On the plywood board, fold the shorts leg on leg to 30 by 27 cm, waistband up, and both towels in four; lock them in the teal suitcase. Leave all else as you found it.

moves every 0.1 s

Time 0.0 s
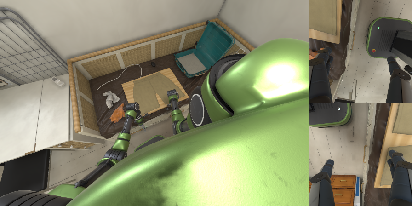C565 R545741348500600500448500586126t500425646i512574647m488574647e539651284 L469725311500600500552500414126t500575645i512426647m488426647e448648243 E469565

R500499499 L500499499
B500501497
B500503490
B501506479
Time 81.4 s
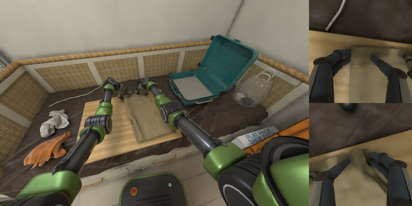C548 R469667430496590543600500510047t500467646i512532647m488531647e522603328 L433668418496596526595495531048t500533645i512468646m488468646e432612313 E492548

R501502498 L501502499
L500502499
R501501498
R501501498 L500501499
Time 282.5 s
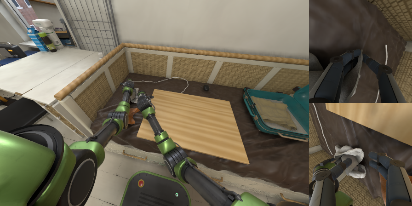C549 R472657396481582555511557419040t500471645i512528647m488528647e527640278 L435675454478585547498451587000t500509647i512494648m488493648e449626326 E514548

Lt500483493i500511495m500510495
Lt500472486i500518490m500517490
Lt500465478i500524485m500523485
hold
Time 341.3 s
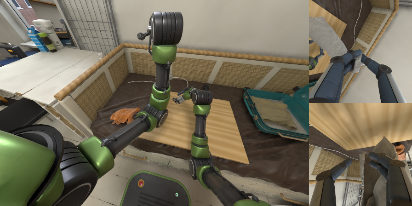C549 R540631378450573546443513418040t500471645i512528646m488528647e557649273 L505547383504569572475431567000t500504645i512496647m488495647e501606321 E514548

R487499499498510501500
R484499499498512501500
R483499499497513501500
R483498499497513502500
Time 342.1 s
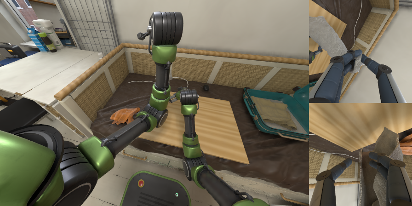C549 R531631378460574554425507434040t500471645i512528646m488528647e550649273 L505547383504569572475431567000t500504645i512496647m488495647e501606321 E514548

hold
hold
hold
hold
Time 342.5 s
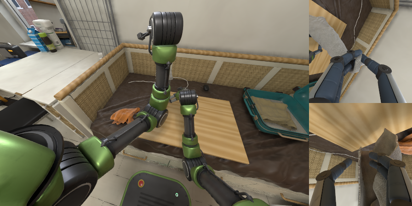C549 R531631378460574554425507435040t500471645i512528646m488528647e549649273 L505547383504569572475431567000t500504645i512496647m488495647e501606321 E514548

hold
hold
hold
hold
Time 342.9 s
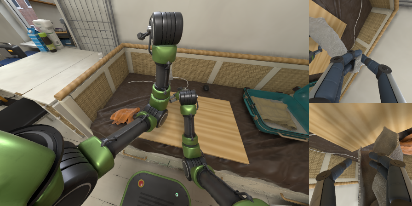C549 R531631378460574554425507435040t500471645i512528646m488528647e549649273 L505547383504569572475431567000t500504645i512496647m488495647e501606321 E514548

hold
hold
hold
hold
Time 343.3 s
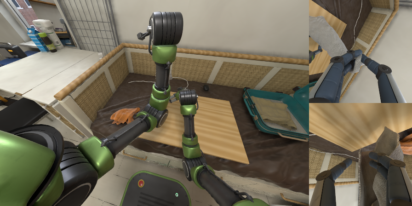C549 R531631378460574554425507435040t500471645i512528646m488528647e549649273 L505547383504569572475431567000t500504645i512496647m488495647e501606321 E514548

hold
hold
hold
hold
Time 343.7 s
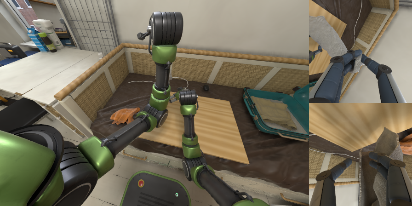C549 R531631378460574554425507435040t500471645i512528646m488528647e549649273 L505547383504569572475431567000t500504645i512496647m488495647e501606321 E514548

hold
hold
hold
hold
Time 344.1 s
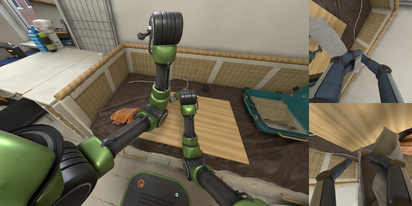C549 R531631378460574554425507435040t500471645i512528646m488528647e549649273 L505547383504569572475431567000t500504645i512496647m488495647e501606321 E514548

hold
hold
hold
hold
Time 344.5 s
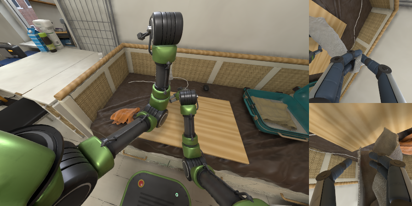C549 R531631378460574554425507435040t500471645i512528646m488528647e549649273 L505547383504569572475431567000t500504645i512496647m488495647e501606321 E514548

hold
hold
hold
hold
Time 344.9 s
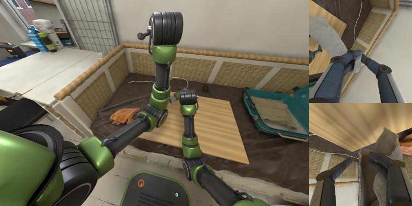C549 R531631378460574554425507435040t500471645i512528646m488528647e549649273 L505547383504569572475431567000t500504645i512496647m488495647e501606321 E514548

hold
hold
hold
hold
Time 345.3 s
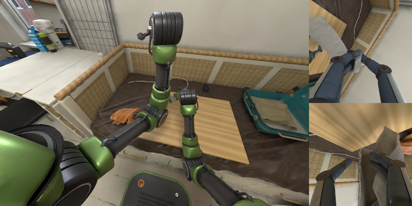C549 R531631378460574554425507435040t500471645i512528646m488528647e549649273 L505547383504569572475431567000t500504645i512496647m488495647e501606321 E514548

hold
hold
hold
hold
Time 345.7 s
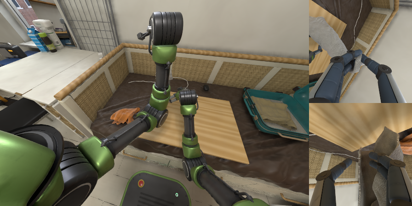C549 R531631378460574554425507435040t500471645i512528646m488528647e549649273 L505547383504569572475431567000t500504645i512496647m488495647e501606321 E514548

hold
hold
hold
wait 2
R498502502
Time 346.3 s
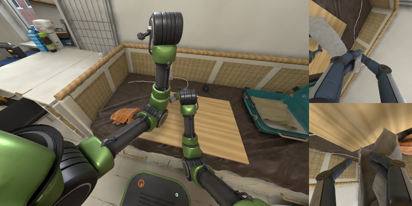C549 R531631378460574554425507435040t500471645i512528646m488528647e549649273 L505547383504569572475431567000t500504645i512496647m488495647e501606321 E514548

R496506505499500500500
R493509508
R491511510
R490513512
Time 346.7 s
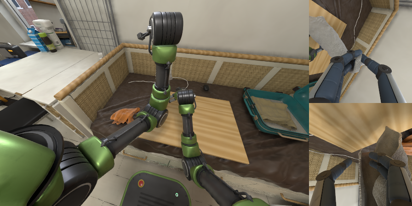C549 R529634381460575553425507435040t500471645i512528646m488528647e549648274 L505547383504569572475431567000t500504645i512496647m488495647e501606321 E514548

R489514513500499501500
R489514513
R490513512
R491511510
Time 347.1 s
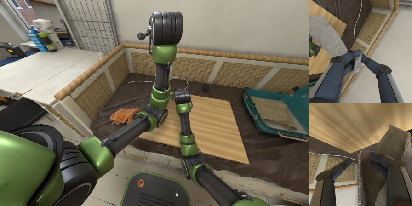C549 R525639385459574553425506434040t500471645i512528646m488528647e548648275 L505547383504569572475431567000t500504645i512496647m488495647e501606321 E514548

R493510509
R495506506
hold
hold
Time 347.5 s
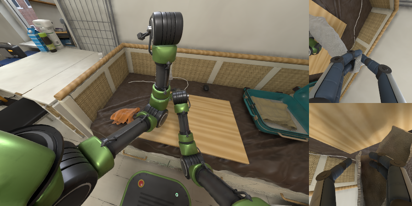C549 R524641387459574553425506434040t500471645i512528646m488528647e547648275 L505547383504569572475431567000t500504645i512496647m488495647e501606321 E514548

hold
hold
hold
hold
hold
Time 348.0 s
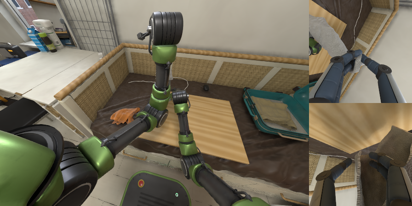C549 R524641387459574553425506434040t500471645i512528646m488528647e547648275 L505547383504569572475431567000t500504645i512496647m488495647e501606321 E514548

hold
hold
hold
hold
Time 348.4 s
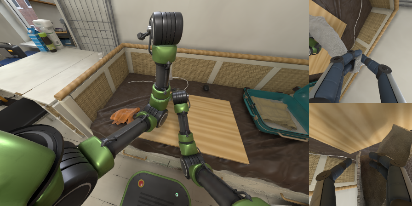C549 R524641387459574553425506434040t500471645i512528646m488528647e547648275 L505547383504569572475431567000t500504645i512496647m488495647e501606321 E514548

hold
hold
hold
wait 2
Rt500505500i500495500m500495500
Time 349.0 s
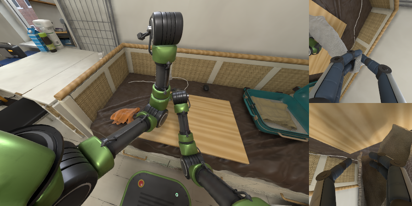C549 R524641387459574553425506434040t500471645i512528646m488528647e547648275 L505547383504569572475431567000t500504645i512496647m488495647e501606321 E514548

R499499500
R498499501t500505500m500495500
Rt500505500i500496500m500495500
Rt500505500i500496500m500495500
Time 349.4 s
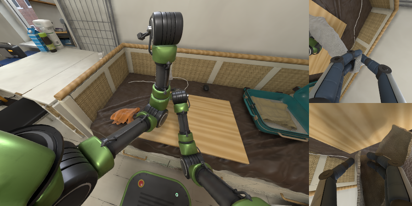C549 R523641388459574553425506434027t500478645i512522646m488522647e547647275 L505547383504569572475431567000t500504645i512496647m488495647e501606321 E514548

R499499500t500505500i500496500m500495500
Rt500505500i500496500m500495500
Rt500505500i500496500m500495500
Rt500505500i500496500m500495500
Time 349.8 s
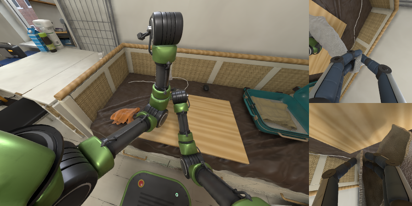C549 R523641388459574553425506434018t500483645i512518646m488517647e547647276 L505547383504569572475431567000t500504645i512496647m488495647e501606321 E514548

Rt500505500i500496500m500495500
Rt500505500i500496500m500495500
Rt500505500i500496500m500495500
Rt500505500i500496500m500495500
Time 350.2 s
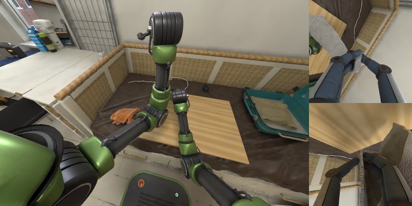C549 R523641388459574553425506434005t500489645i512513646m488511647e547647276 L505547383504569572475431567000t500504645i512496647m488495647e501606321 E514548

Rt500505500i500496500m500495500
Rt500505500i500496500m500495500
Rt500505500i500495500m500494500
Rt500506499i500495500m500494499
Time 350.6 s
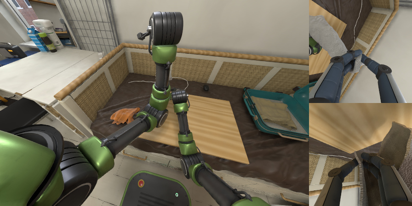C549 R523641388459574553425506434000t500492646i512510647m488508648e547647276 L505547383504569572475431567000t500504645i512496647m488495647e501606321 E514548

Rt500506499i500495500m500492499
Rt500502499i500494500m500496499
Ri500493499m500496498
Ri500492499
Rt500511496i500493497m500491496
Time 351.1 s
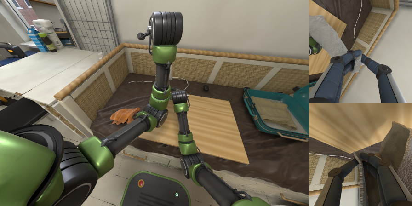C549 R523641388459574553425506434000t500491647i512507648m488507648e547647275 L505547383504569572475431567000t500504645i512496647m488495647e501606321 E514548

Rt500522489i500486492m500483492
Rt500531481i500479487m500475487
Rt500532479i500476486m500473485
hold
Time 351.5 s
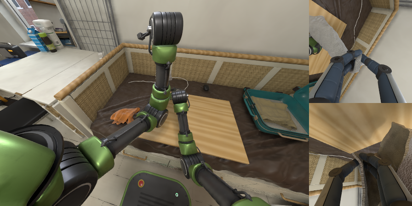C549 R523641388459574553425506434000t500494646i512505647m488506648e547647275 L505547383504569572475431567000t500504645i512496647m488495647e501606321 E514548

Ri500478487
hold
hold
hold
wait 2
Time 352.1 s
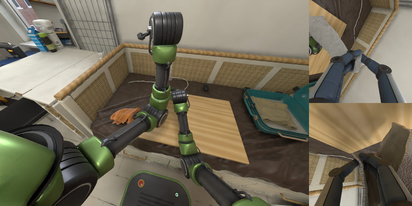C549 R523641388459574553425506434000t500494646i512505647m488506647e547647275 L505547383504569572475431567000t500504645i512496647m488495647e501606321 E514548

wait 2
R501499499
R506498497500500499500 L498499499
R512495495500501498500 L496498499499500500500
R517493492500501496500 L495498499
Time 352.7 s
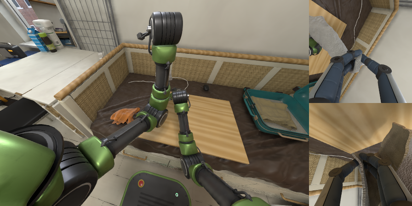C549 R525641387460575553425506434000t500494646i512505647m488506647e547647275 L505547383504569572475431568000t500504645i512496647m488495647e500606322 E514548

R520492491500501496500 L494498499498500500500
R521492490500501495500 L493499498
R522491490500501495500 L493500498498500499500
R523491489500502495500 L493501498498500499500
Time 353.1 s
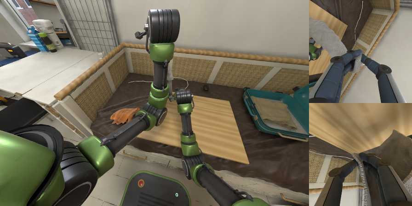C549 R531639385463576553425510435000t500494646i512505647m488506647e549648274 L503547383504570571475432569000t500504645i512496647m488495647e499605323 E514548

R524490488500502495500t500530481 L493502498
R525489488500502495500 L492503498498500500500
R526489487500501494500 L492504497498500500500
R526488487500501494500 L492505497498500500500
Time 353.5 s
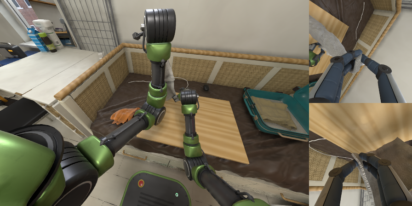C549 R539635381469578554424514436000t500494646i512505647m488506647e551649274 L500548383504572569474434570000t500504645i512496647m488495647e498605324 E514548

R527488486500501493500 L492506497497500499500
R527487485500502493500 L493507496
R526487485500502493500 L493508496497501499500
R526487485500502493500 L493509495
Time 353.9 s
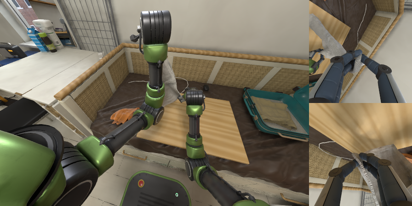C549 R548631377476580555425520438000t500494646i512505647m488506647e553649273 L498550382505574567474436572000t500504645i512496647m488495647e496606325 E514548

R526487484500502493500 L493510495497501500500
R526486484500502493500 L494511495497500500500
R526485484500502493500 L494511495497500500500
R525485484500502493500 L495512494497500500500
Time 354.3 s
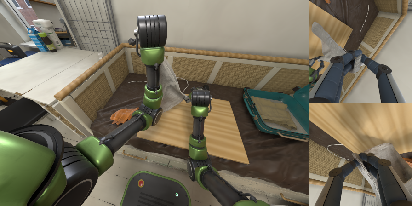C549 R556628373483582555425525439000t500494646i512505647m488506647e555650272 L496554381505576565474438574000t500504645i512496647m488495647e494608325 E514548

R524485483499502493500 L495513494
R523485483500502493500 L496514493498500499500
R523485483500501493500 L496515493498500499500
R522485483500501493500 L496517492498500499500
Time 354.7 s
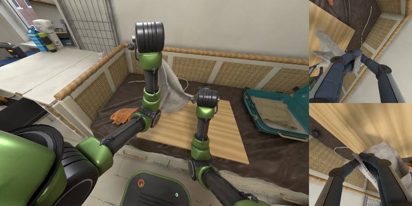C549 R565623367491583555426531441000t500494646i512505646m488506647e557650272 L495559379506577563474440576000t500504645i512496647m488495647e492612324 E514548

R522485483500500493500 L496519492497500499500
R522484482500501493500 L496522492
R521484482500501494500 L496523492498500498500
R520483482500501494500 L496525492498500499500
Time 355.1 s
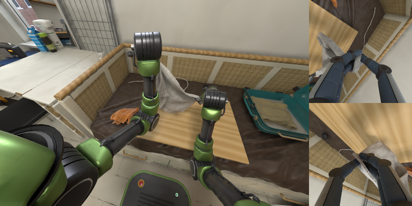C549 R571619362497583555428536441000t500494646i512505646m488506647e559650272 L494565377507579561474442577000t500504645i512496647m488495647e490617321 E514548

R519484482500500494500 L496526491498500498500
R518484483500500494500 L497528491498500499500
R517484483500500494500 L497529491498500499500
R516483483500501494500 L498530491498500499500
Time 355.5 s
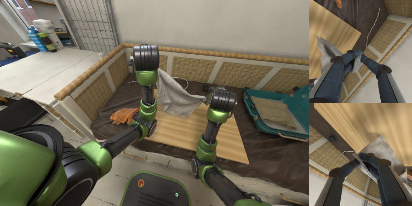C549 R578613356503583555431542441000t500494646i512505646m488506647e561649273 L493575374508580560473444578000t500504645i512496647m488495647e487625317 E514548

R514483483500501494500 L498531490498500499500
R513484484500501494500 L499531490498500499500
R512484485500500495500 L500531490498500499500
R511485485500500495500 L501530491498500499500
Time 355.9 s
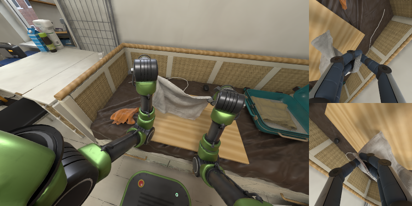C549 R583608351509583555433546442000t500494646i512505646m488506647e562648275 L493585371509581558472446579000t500504645i512496647m488495647e484633310 E514548

R509485486500500495500 L501529491
R507486486500501495500 L502528491498501499500
R506487487500501496500 L502527491
R505487488500501496500 L502525491
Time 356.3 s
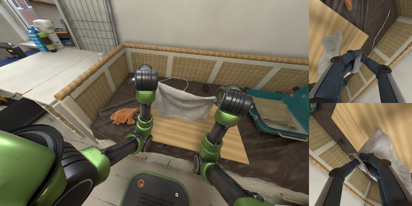C549 R586604347513582555435549442000t500494646i512505646m488506647e563647276 L493594369510582556472448581000t500504646i512496647m488495647e481640303 E514548

R505488490 L502523492499500499500
R503492492500500497500 L502516494
hold
R500498498500500499500
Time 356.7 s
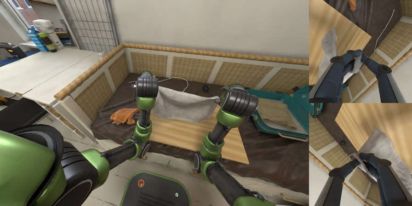C549 R587601345515582555436551442000t500494646i512505646m488506647e564646278 L494600367511582556472449581000t500504646i512496647m488495647e478645298 E514548

hold
hold
hold
hold
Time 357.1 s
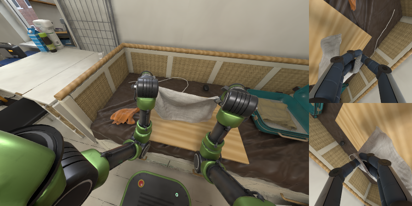C549 R587601345516582555437551442000t500494646i512505646m488506647e564646278 L494601367511582556472449581000t500504646i512496647m488495647e478645298 E514548

hold
hold
hold
hold
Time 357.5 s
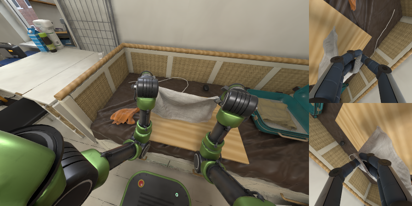C549 R587601345516582555437551442000t500494646i512505646m488506647e564646278 L494601367511582556472449581000t500504646i512496647m488495647e478645298 E514548

hold
hold
hold
hold
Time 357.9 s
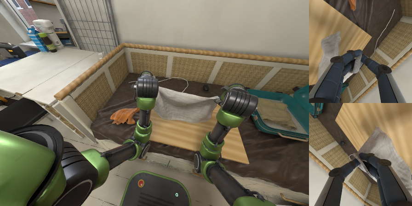C549 R587601345516582555437551442000t500494646i512505646m488506647e564646278 L494600367511582556472449581000t500504646i512496647m488495647e478645298 E514548

hold
hold
hold
hold
